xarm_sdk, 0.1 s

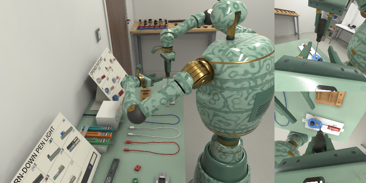R 434 57 199, -1 0 -100, 95 -31 0, 29. L 429 148 182, -1 -98 -17, -100 0 1, 56. Base. Camera -564 984 875, 71 -48 -52, -60 -80 -8
right.set_servo_cartesian([434.4, 56.6, 199.0, -179.7, 0.2, 72.1])
right.set_gripper_position(223)
left.set_servo_cartesian([429.2, 148.3, 181.6, 177.4, -80.0, -87.7])
left.set_gripper_position(431)
base.move(0.0, 0.0, 0.0)

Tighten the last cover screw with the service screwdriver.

right.set_servo_cartesian([436.4, 59.2, 199.0, -179.7, -0.1, 100.4])
right.set_gripper_position(3)
left.set_servo_cartesian([429.1, 148.3, 181.6, 177.4, -80.0, -87.7])
